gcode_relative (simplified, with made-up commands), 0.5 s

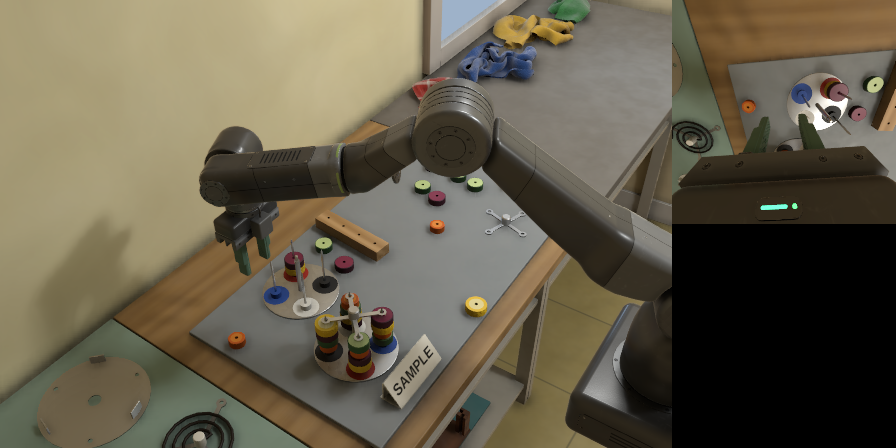R 723 235 143, 0 -1 -100, 1 -100 1, 41. Base. Camera -3 862 983, 50 -59 -63, -79 -60 -6

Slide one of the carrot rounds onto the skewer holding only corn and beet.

G91 G1 X-8.9 Y76.8 Z-60.4
